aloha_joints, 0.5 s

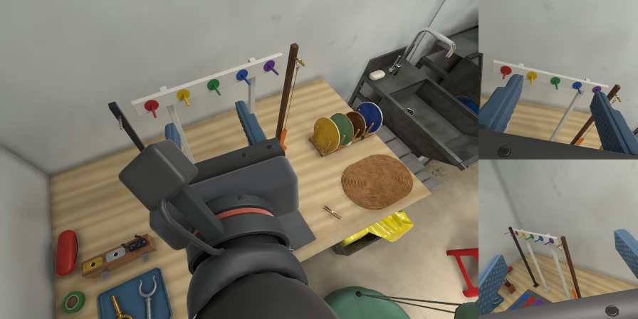R joints 29 76 64 139 92 -98 -141, 291 -501 762, 100 5 -7, 5 -100 -3, 110. L joints 79 26 -37 114 -119 70 34, 751 -26 695, 64 -74 -23, -73 -67 12, 70. Torso joints 687. Camera 640 105 902, 25 -44 -86, -89 -45 -3
[1.381, 0.458, -0.650, 1.988, -2.078, 1.214, 0.592, 0.64, 0.507, 1.329, 1.122, 2.431, 1.612, -1.710, -2.464, 1.00, 0.687]

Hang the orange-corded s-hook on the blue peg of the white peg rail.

[1.409, 0.313, -0.785, 1.941, -2.131, 1.242, 0.589, 0.64, 0.508, 1.331, 1.121, 2.432, 1.613, -1.709, -2.462, 1.00, 0.687]
